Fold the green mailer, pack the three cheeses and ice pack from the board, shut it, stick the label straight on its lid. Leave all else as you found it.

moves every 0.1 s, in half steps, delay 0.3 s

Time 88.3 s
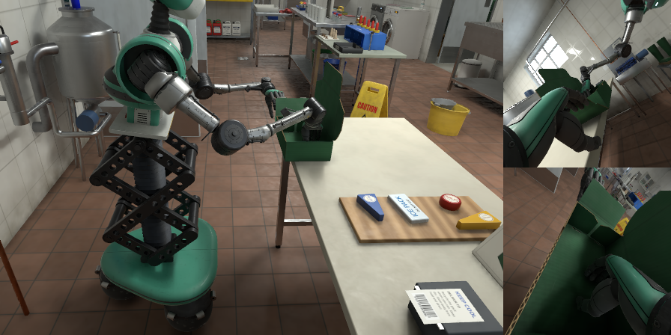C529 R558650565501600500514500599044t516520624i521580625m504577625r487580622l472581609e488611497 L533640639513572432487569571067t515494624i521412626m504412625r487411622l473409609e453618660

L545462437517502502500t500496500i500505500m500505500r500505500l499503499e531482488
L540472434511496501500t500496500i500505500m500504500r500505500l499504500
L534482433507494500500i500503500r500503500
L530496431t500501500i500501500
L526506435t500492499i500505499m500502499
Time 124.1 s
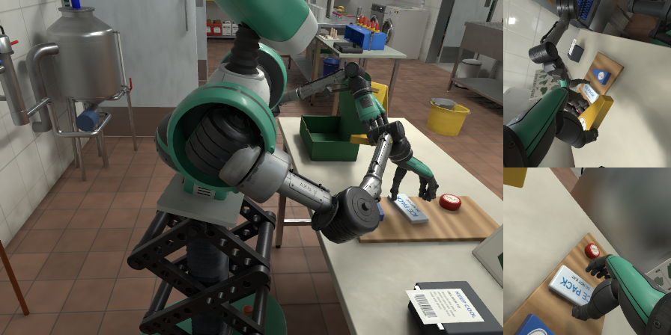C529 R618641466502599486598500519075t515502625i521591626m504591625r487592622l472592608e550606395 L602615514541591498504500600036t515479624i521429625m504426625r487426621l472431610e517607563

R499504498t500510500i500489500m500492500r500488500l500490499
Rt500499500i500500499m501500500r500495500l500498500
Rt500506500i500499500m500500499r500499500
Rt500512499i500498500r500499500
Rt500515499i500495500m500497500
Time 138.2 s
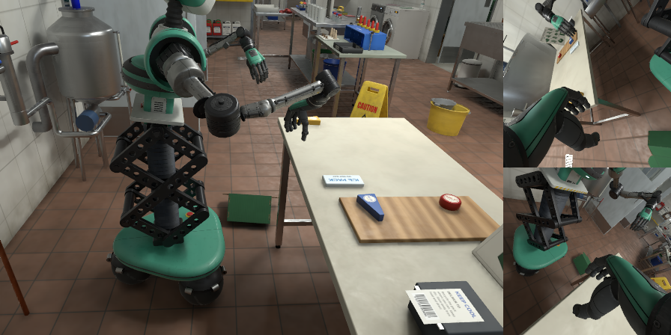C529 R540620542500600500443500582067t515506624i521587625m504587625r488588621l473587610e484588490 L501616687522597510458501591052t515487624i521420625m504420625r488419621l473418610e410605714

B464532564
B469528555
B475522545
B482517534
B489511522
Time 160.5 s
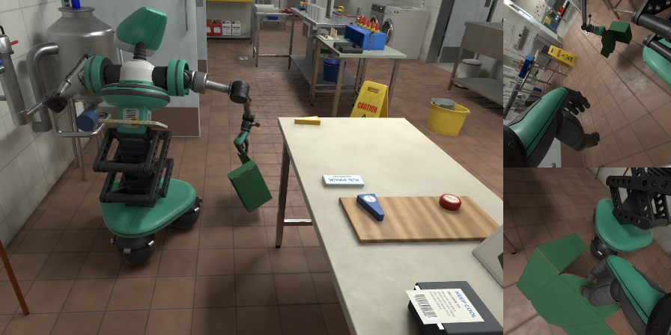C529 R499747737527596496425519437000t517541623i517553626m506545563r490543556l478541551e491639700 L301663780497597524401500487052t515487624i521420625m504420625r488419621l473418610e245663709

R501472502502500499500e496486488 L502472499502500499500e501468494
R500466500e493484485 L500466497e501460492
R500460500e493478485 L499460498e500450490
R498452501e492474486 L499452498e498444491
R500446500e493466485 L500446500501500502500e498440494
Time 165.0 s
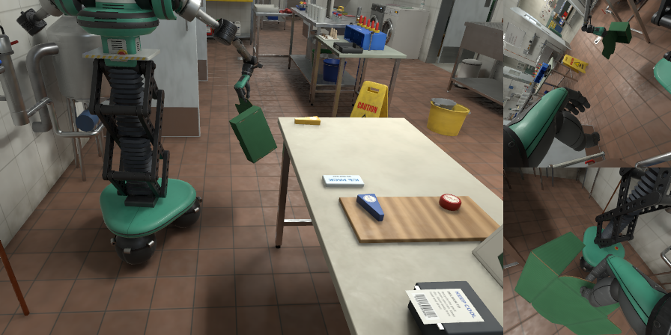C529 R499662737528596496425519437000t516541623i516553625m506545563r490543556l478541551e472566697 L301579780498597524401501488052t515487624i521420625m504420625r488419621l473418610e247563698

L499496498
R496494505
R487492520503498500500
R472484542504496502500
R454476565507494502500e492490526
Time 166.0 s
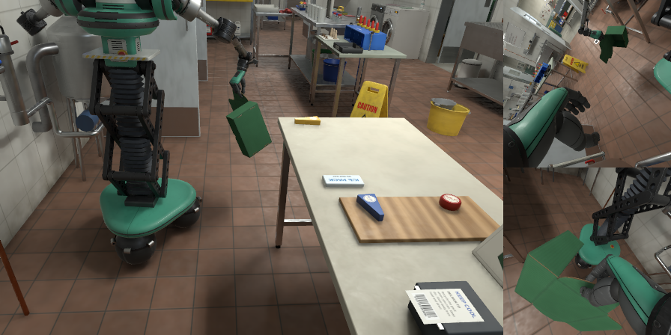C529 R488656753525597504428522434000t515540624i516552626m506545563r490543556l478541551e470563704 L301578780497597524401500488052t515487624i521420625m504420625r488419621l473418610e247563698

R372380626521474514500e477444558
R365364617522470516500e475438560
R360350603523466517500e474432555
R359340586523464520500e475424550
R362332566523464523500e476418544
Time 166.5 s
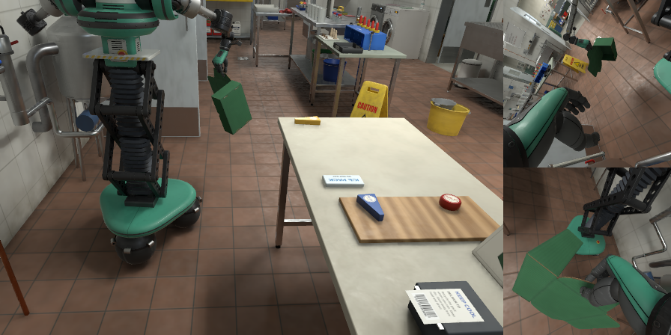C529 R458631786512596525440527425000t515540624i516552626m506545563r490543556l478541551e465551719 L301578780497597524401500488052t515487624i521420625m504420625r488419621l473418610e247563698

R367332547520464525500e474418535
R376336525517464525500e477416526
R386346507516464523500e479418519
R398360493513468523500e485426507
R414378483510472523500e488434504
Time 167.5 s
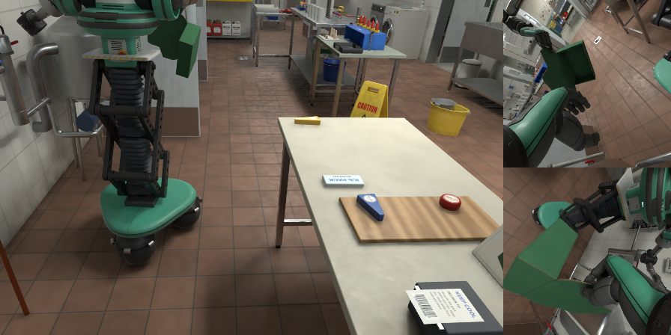C529 R397557802456579543476536410000t514540624i517552625m506545563r490543556l478541551e455514730 L301578780498597524401501488052t515487624i521420625m504420625r488419621l473418610e247563698

hold
hold
hold
Rt501519492i505477488
B498498498
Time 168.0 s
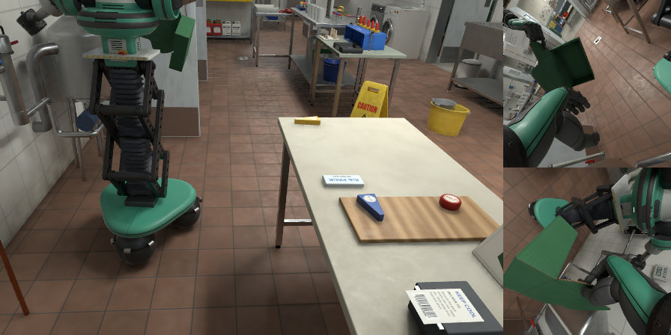C529 R393552800452577542479537409000t514540624i517552625m506545563r490543556l478541551e455513730 L301578780498597524401501488052t515487624i521420625m504420625r488419621l473418610e247563698

B493493495
B487488490
B482483486
R508496491501500502500 B478478482
R505496494 B473474479
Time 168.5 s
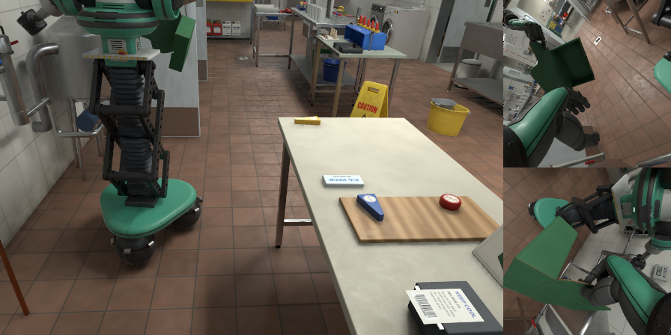C529 R395552799452577542479537409000t514540624i517551625m506545563r490543556l478541551e458513726 L303579780498597524401501489052t515487624i521420625m504420625r488419621l473418610e250563697

B469471476
B466468473
B463465471
B461463469
B459462468
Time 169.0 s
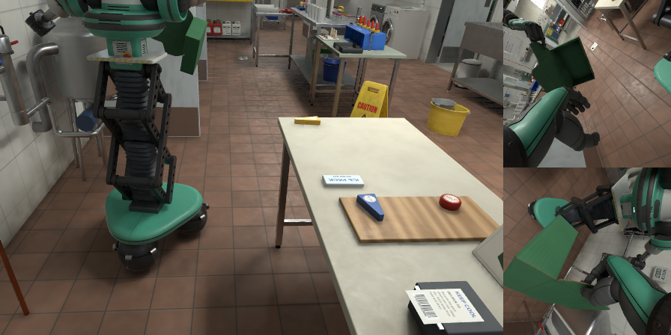C529 R417552781455577546472537411000t514540624i517551625m506545563r490543556l478541551e475513703 L324578769500597524400501496052t515487624i521420625m504420625r488419621l473418610e265563691

B458461467
B457461467
B458461467
B460462468
Rt502520492i504478489 B462464469
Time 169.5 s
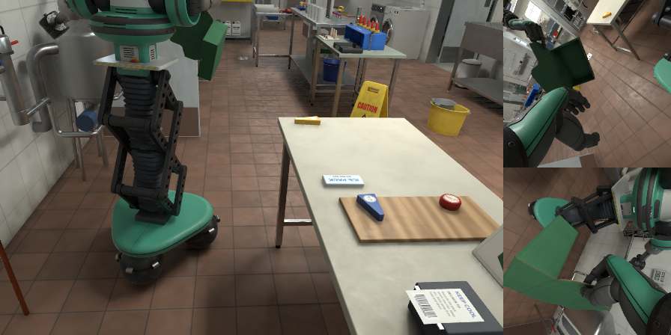C529 R448552752460576551462537415000t514540624i517551625m506545563r490543556l478541551e497513667 L354578750502597524400500507052t515487624i521420625m504420625r488419621l473418610e287563679

B464467472
B467469474
B471472477
B476476480
B480481484
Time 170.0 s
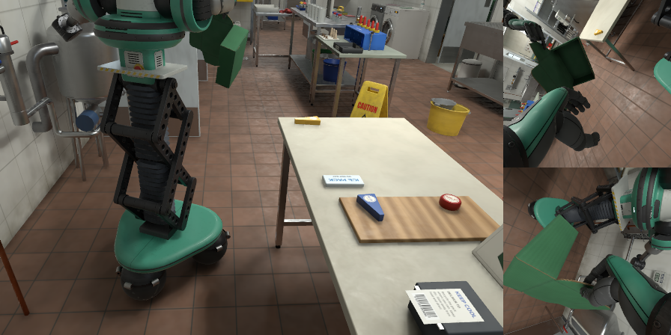C529 R474552720466576555453537420000t515540624i517551625m506545563r490543556l478541551e513513632 L380578729505597524402500518052t515487624i521420625m504420625r488419621l473418610e305563666

B485486488
B490491492
B496495496
B499495496
B500490491
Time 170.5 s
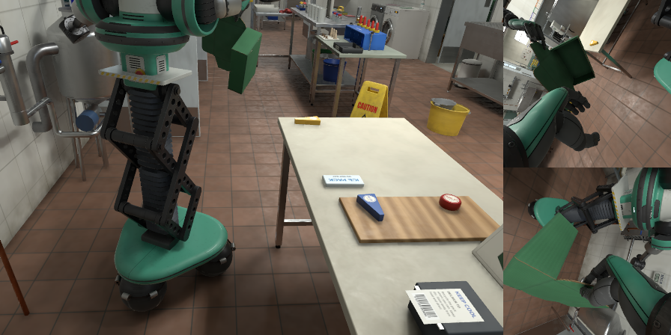C529 R487552701470576557448537423000t515540624i517551625m506545563r490543556l478541551e519513613 L394578716506597524403500524052t515487624i521420625m504420625r488419621l473418610e314563659

B500480483
B499470475
B499462468
B498455462
B498449457
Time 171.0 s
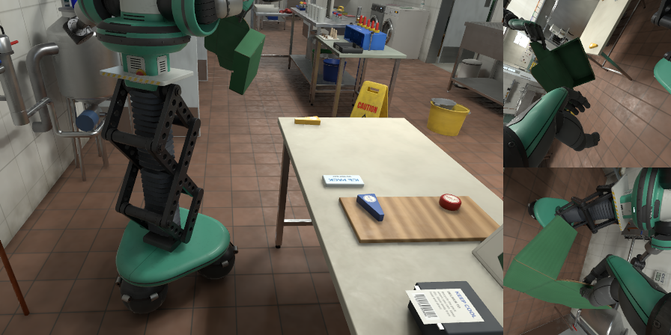C529 R494552697472577558445537425000t515540624i517551625m506545563r490543556l478541551e527513605 L402579715508597523404501528052t515487624i521420625m504420625r488419621l473418610e324563660

B497444452
Rt503520491 B497441449
B497439447
B497439447
B497440448
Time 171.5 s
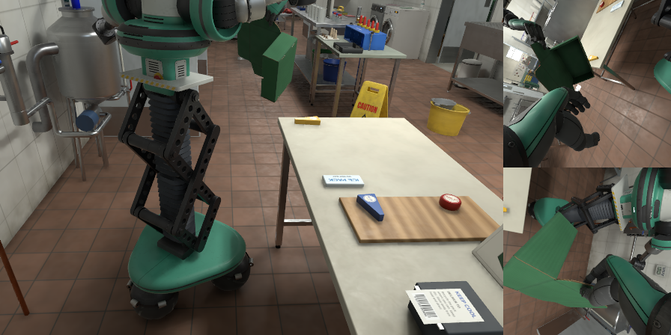C529 R533552670481577561434537434000t515540624i517551625m506545563r490543556l478541551e552513573 L444578701511597522409501542052t515487624i521420625m504420625r488419621l473418610e360563660

B497442451
B498446454
B498452458
B498458463
B499466470
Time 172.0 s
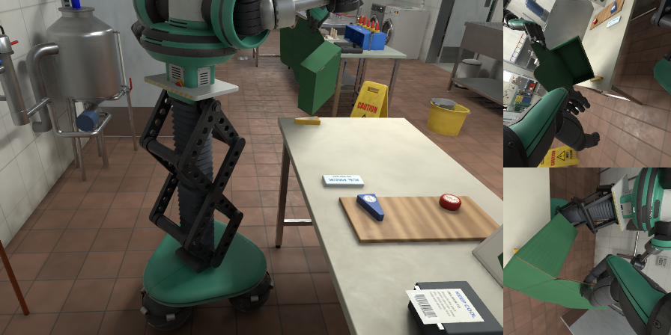C529 R574552630492576564423537447000t516540624i517551625m506545563r490543556l478541551e573513532 L492578677514597520419500558052t515487624i521420625m504420625r488419621l473418610e401563652

B500474478
B500483486
B500492493
hold
hold
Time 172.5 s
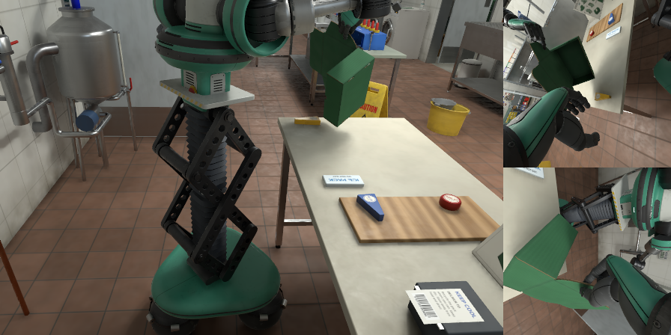C529 R594552602500576565418537456000t516540624i517551625m506545563r490543556l478541551e582513509 L518578658516597518426500567052t515487624i521420625m504420625r488419621l473418610e422563645

hold
hold
hold
hold
hold
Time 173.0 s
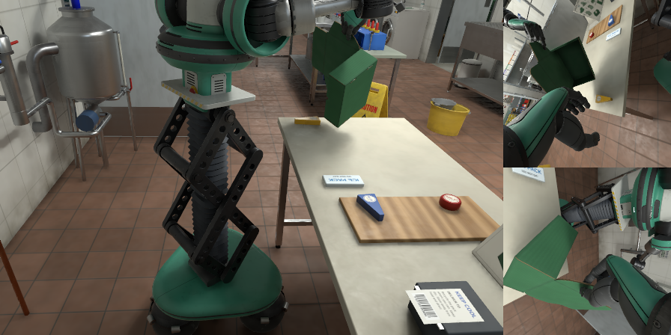C529 R594552602500577564418537457000t516540624i517551625m506545563r490543556l478541551e582513508 L519578659517597518426501567052t515487624i521420625m504420625r488419621l473418610e422563645

hold
R485502509503498500500 L490500503
R473506518505496504500 L481500505
R464510522506494505500 L474498505
R460512526508494507500 L469498506
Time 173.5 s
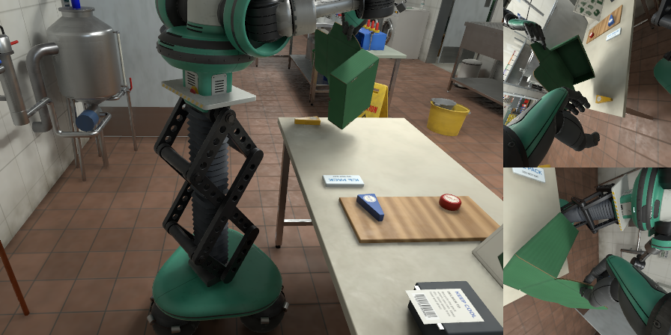C529 R594552601500576565418537457000t516540624i517551625m506545563r490543556l478541551e582513508 L519578658517597518426501567052t515487624i521420625m504420625r488419621l473418610e422563645

R455512530509494505500 L468500507
R453512531510494507500 L466500508
R453512531510492507500 L467500510
R455514530509492505500 L466500508
R456514529509494505500 L468500507
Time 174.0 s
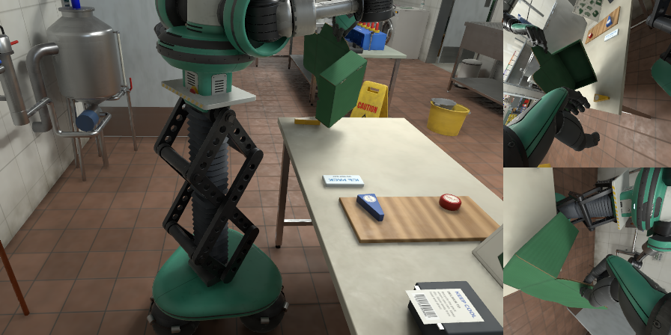C529 R584555608493572569418536455000t516540624i517551625m506545563r490543556l478541551e582516511 L512578660517597518426501567052t515487624i521420625m504420625r488419621l473418610e415561643

R458512527508494507500 L470500508
R463510524508494507500 L475500507
R469506522506496505500 L476500506
R477506516505496504500 L482498503
R483504511504498502500t503520492 L487498503
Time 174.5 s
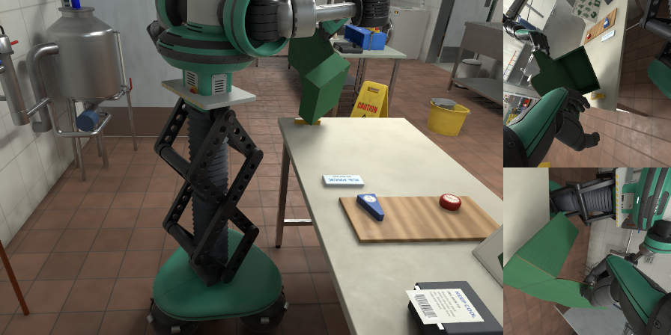C529 R572558616485566574419534453000t516540624i517551625m506545563r490543556l478541551e582520514 L504578662517597518426501567052t515487624i521420625m504420625r488419621l473418610e409561640

R491502505
hold
L500500500
hold
hold
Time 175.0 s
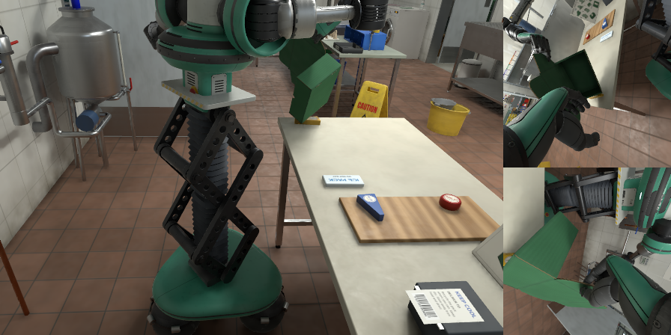C529 R567559620482563576419534452000t516539624i517551625m506545563r490543556l478541551e581521516 L500578663517597518426501567052t515487624i521420625m504420625r488419621l473418610e408562639

hold
R514508492504494502500
R529518482509488505500
R551526468513480510500
R565528457517474512500
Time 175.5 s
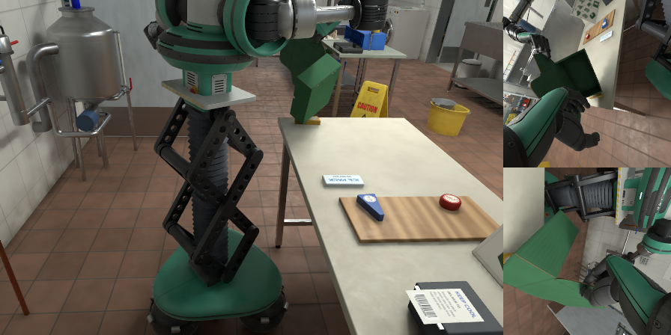C529 R567559619482563576419534452000t516539624i517551625m506545563r490543556l478541551e582522516 L500578663517597518426501567052t515487624i521420625m504420625r488419621l473418610e408562639

R572526452518474514500
R569520452517476515500
R565514450513480513500
R559512449510484510500
R557510446505490506500
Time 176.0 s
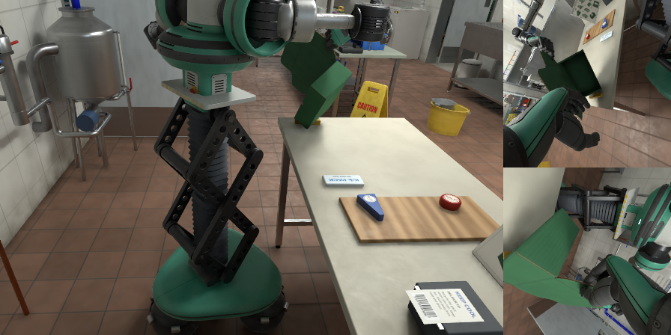C529 R582565610461550578426534442000t516539624i517551625m506545563r490543556l478541551e582530514 L500578663517597518426501567052t515487624i521420625m504420625r488419621l473418610e408562639

R554512443t504521491i504479489
R550516441
R548522441498500501500
R546526439498502501500
R544528439498502501500
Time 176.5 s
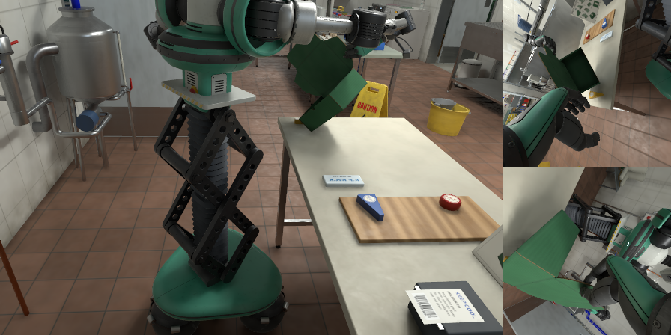C529 R597569596451542576430533437000t516539624i517551625m506545563r490543556l478541551e582533515 L500578663517597518426501567052t515487624i521420625m504420625r488419621l473418610e408562639

R538530435497504502500
R536530435496504501500
R533530432496506501500
R530530431496506501500e504500472
R527530431496508501500t501519492i504478490
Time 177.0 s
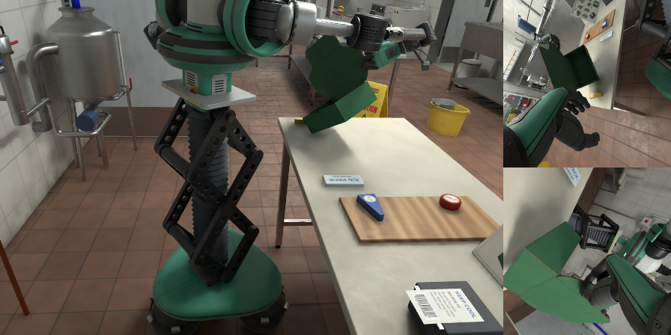C529 R608576580452542577428530438000t517540624i517552625m506545563r490543556l478541551e582536511 L500578663517597518426501567052t515487624i521420625m504420625r488419621l473418610e408562639

R527528434494508499500
R522532433494510499500
R516532439494510499500
R509520460
R503508485497502500500
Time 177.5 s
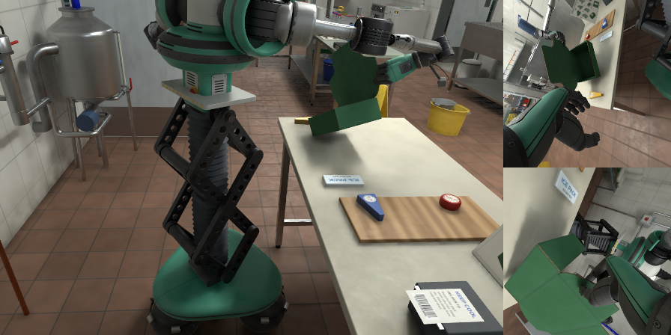C529 R616584562456545578424528441000t518540623i517553626m506545563r490543556l478541551e583537502 L500578663517597518426501567052t515487624i521420625m504420625r488419621l473418610e408562639

hold
Rt500519492i504477488
hold
R499500498499500498500
R500510480495512496500
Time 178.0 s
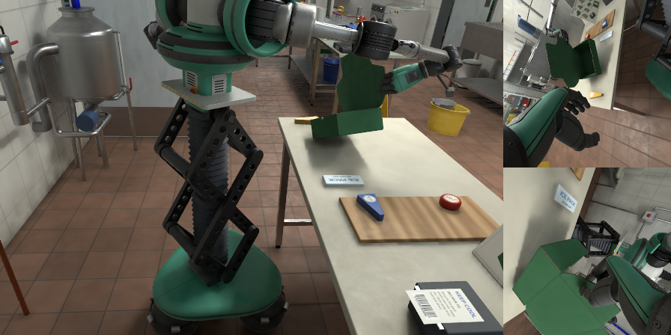C529 R618588555460547579421527444000t518540623i517553626m506545563r490543556l478541551e583538498 L500578663517597518426501567052t515487624i521420625m504420625r488419621l473418610e408562639

R502520460491528495500
R501530446489534496500
R500534442489532496500t499519493
R500540444489526496500
R501544452492522496500
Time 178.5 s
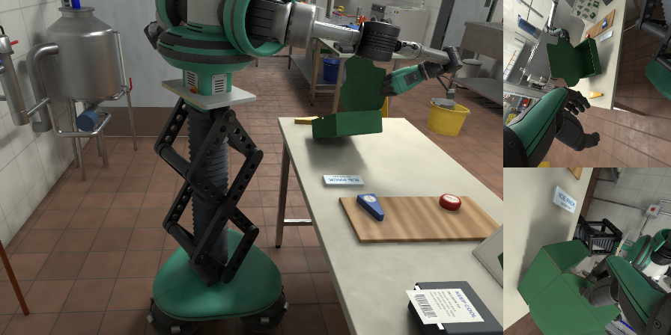C529 R618591551471551581416526453000t518540623i517552625m506545563r490543556l478541551e582537484 L500578663517597518426501567052t515487624i521420625m504420625r488419621l473418610e408562639

R499548456493518498500
R500550457493514498500t501522491i504478490
R499550463493512500500
R499548466493510500500
R500546470493510500500
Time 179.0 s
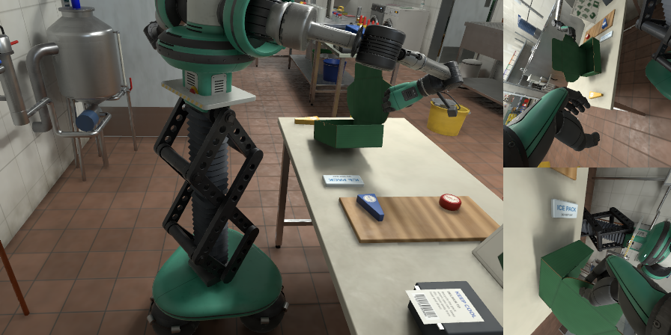C529 R619602538490556582408526470000t516538625i517551625m507545561r490543556l478541551e578539470 L500578663517597518426501567052t515487624i521420625m504420625r488419621l473418610e408562639

R499544473493510500500t504524490i504480490
R497540477494508502500
R497534480494506502500
R499526486494504499500
R499518488
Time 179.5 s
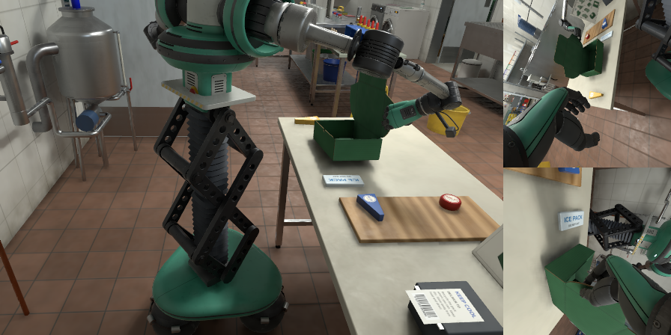C529 R619614529497558581406525478000t514537625i517550625m506545562r490543554l478541551e576542467 L500578663517597518426501567052t515487624i521420625m504420625r488419621l473418610e408562639

R500510493t503524490i503482491
hold
hold
hold
R500498500500500500500t502513495i501489495
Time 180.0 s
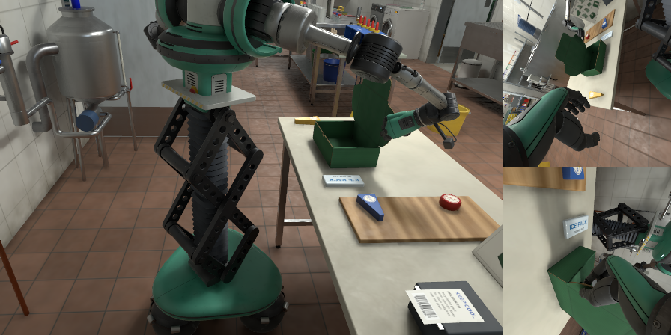C529 R619619526499560580405524480000t515537625i518550625m506545563r490543555l478541551e575543467 L500578663517597518426501567052t515487624i521420625m504420625r488419621l473418610e408562639

Rt500501500i500499500
Rt500499500i500501500
Rt500499500i500502500
Rt500499500i500502500
Rt500499500i500503500
Rt499497499i499507500m500499503r500498502l500499502
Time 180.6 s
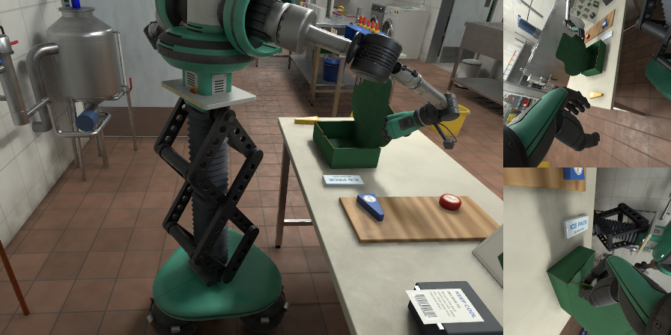C529 R619619526499560580405525480000t516534625i518551625m506545563r490543555l478541551e575543467 L500578663517597518426501567052t515487624i521420625m504420625r488419621l473418610e408562639

Ri498507500m500500505r500498506l501498505
Rm500500507r500499505l500499504
Rt500501499r499501505
Rt500502500i499501500m500500502r500499505l500500502
Rm500500502r500499505
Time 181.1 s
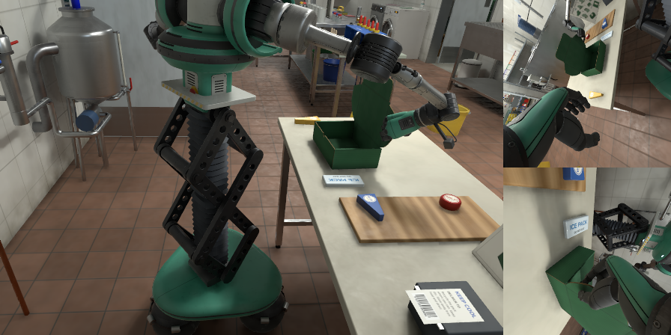C529 R619619526499560580405524480005t515531625i517559625m506544567r490541559l478540555e575543467 L500578663517597518426501567052t515487624i521420625m504420625r488419621l473418610e408562639

R501494494t500495500i499507500m500500502
R502488483t500494500l501500502
R503480475t500496500i499505500m500500502
R503476468t500493500i500506500
R504470459t500495500i500505500m500499501l500500501
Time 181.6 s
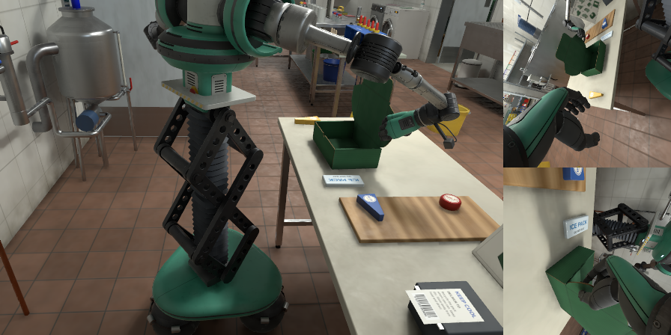C529 R619619525499560580405524480009t515530624i516563625m506544572r490540566l478540557e575542466 L500578663517597518426501567052t515487624i521420625m504420625r488419621l473418610e408562639

R505464451m500499501
R506456445498502501500t500497500i500503500
R499446443496504501500t500494500i500506500
R490434442490506500500
R479422440482510499500t500496500
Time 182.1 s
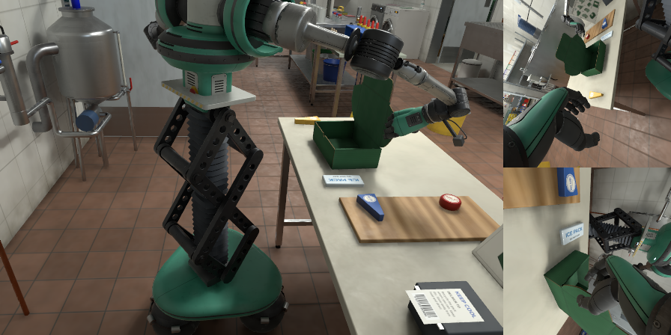C529 R620611515499560580405525480020t515523624i515571625m507544574r490540566l478540559e572538460 L500578663517597518426501567052t515487624i521420625m504420625r488419621l473418610e408562639

R472414441474516500500
R469414443472518499500
R471424452473516501500
R476440463478514501500
R486460475486510501500
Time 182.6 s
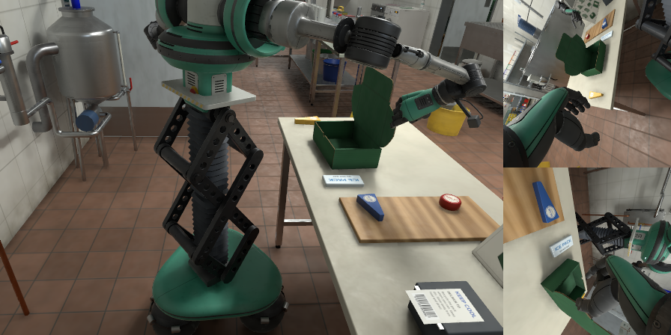C529 R616593499507571570404523486028t515517624i515577625m507543574r490540566l478540559e561528444 L500578663517597518426501567052t515487624i521420625m504420625r488419621l473418610e408562639

R494482489
hold
hold
hold
B500500494
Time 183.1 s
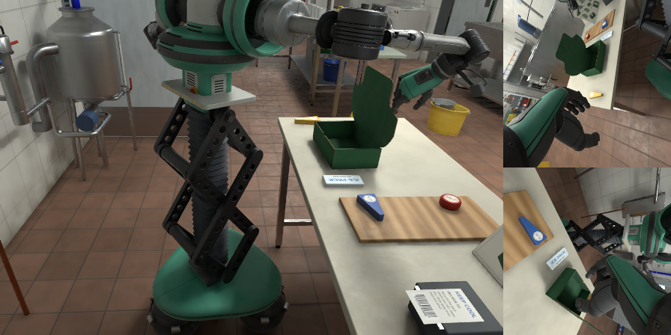C529 R612582492513580558403521492028t515517624i515577625m507543574r490540566l478540559e555526439 L500578663517597518426501567052t515487624i521420625m504420625r488419621l473418610e408562639

B500501484
B500502470
B500503458
B501503447
B501504437
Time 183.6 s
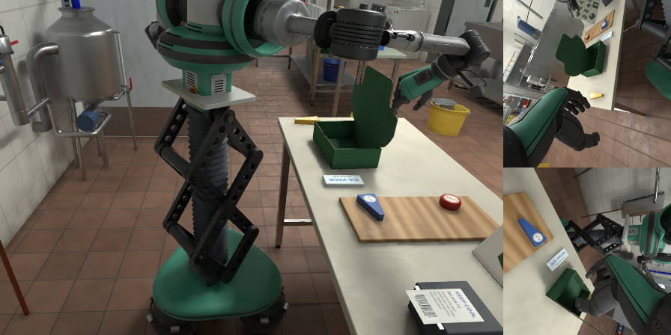C529 R611582488514580558402521495028t515517624i515577625m507543574r490540566l478540559e550526436 L504578662518597517428501569052t515487624i521420625m504420625r488419621l473418610e412562642

B501505429
B500505424
B501505421
B501505420
B501506421
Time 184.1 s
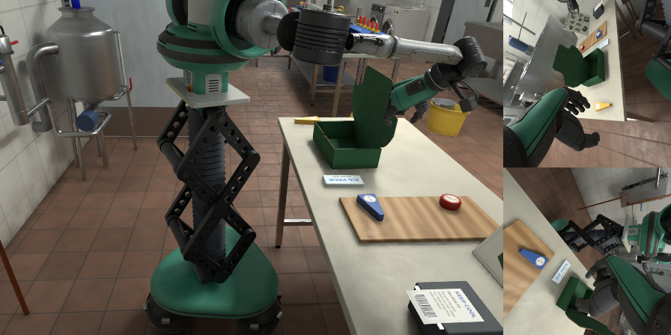C529 R596582461526580554404521516028t515517624i515577625m507543574r490540566l478540559e524526423 L529578655521597513444501583052t515487624i521420625m504420625r488419621l473418610e436562655

B500505424
B500504430
B501504438
B501504448
B500503458
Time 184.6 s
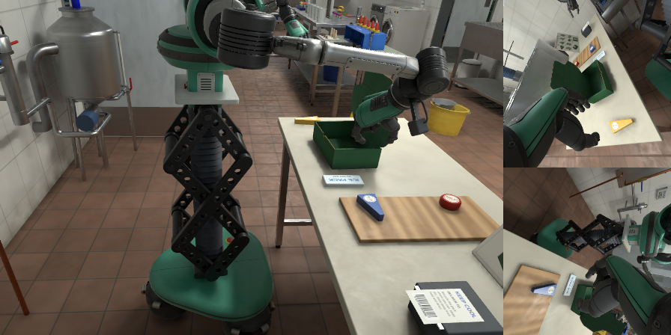C529 R568582433540580544412521542028t515517624i515577625m507543574r490540566l478540559e489526416 L558578637524597507470501595052t515487624i521420625m504420625r488419621l473418610e469562663

B500501471
B500501484
hold
hold
hold
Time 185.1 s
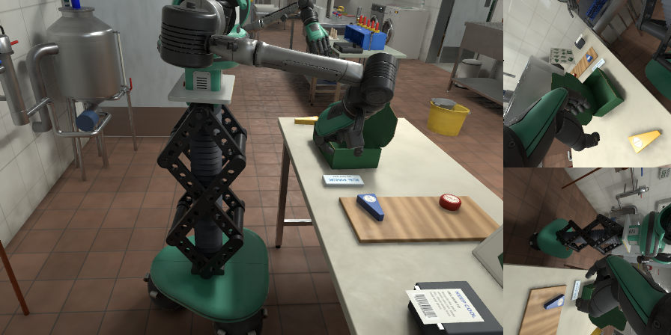C529 R550582421547580538419521555028t515517624i515577625m507543574r490540566l478540559e472526416 L571578624524597503485501599052t515487624i521420625m504420625r488419621l473418610e485562664

R501498502
R508498507502500496500
R521496517507502492500
R537492532510502487500
R554486544512504483500
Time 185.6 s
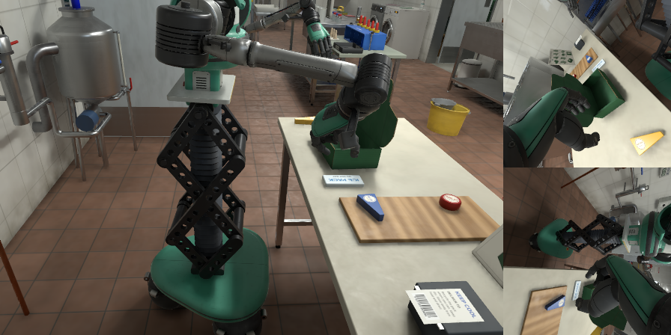C529 R550582420547580537420521556028t515517624i515577625m507543574r490540566l478540559e472526416 L572578624524597503485501599052t515487624i521420625m504420625r488419621l473418610e485562664

R568480559519506478500
R581472572523508474500
R589464583529512472500
R598454594535516470500
R603442600542520470500
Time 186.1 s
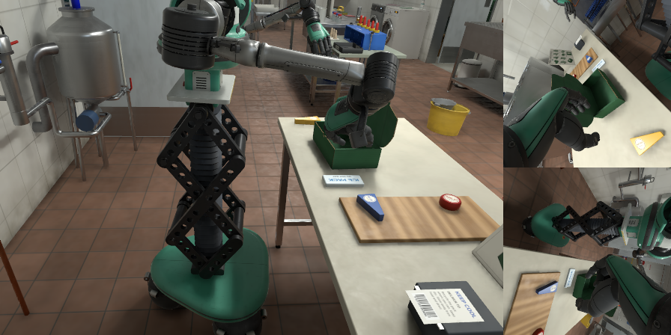C529 R563578432559567544425525561028t515517624i515577625m507543574r490540566l478540559e476527416 L571578624524597503485501599052t515487624i521420625m504420625r488419621l473418610e485562664

R607432602546524472500
R607424602552528475500e539520508
R603420597559532482500e540530509
R600422587564538491500
R597426574567542499500
